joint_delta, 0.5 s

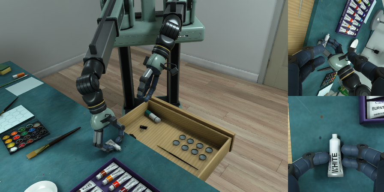R joints 6 81 273 18 -69 34, 792 -184 121, 25 26 -93, 71 -70 0, 19, tips 0 -19 130, 12 16 131, -12 17 130. L joints -13 91 137 24 -51 160, 726 -71 289, 55 -46 -70, 69 -23 69, 40, tips 0 29 145, 12 -28 147, -12 -28 147. Torso joints 589. Camera 1404 -72 734, -83 1 -55, 5 100 -5

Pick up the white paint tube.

R498500486485493506497t500501499i500497499m500497500 L500500500500500500501t500500500i500500500m500500500
